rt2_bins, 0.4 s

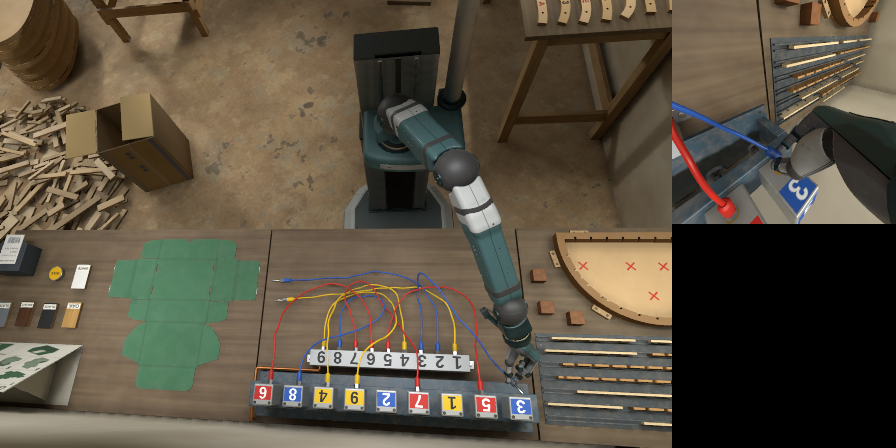R 766 279 152, 75 -32 -58, 4 89 -45, 1, tips 13 36 124, 16 59 126, 7 46 62. Base. Camera 811 -19 1388, -37 -14 -92, -2 99 -14

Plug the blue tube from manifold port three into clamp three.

0 111 128 128 128 129 130 255 128 128 128 128 128 128 128 128 128 128 128 128
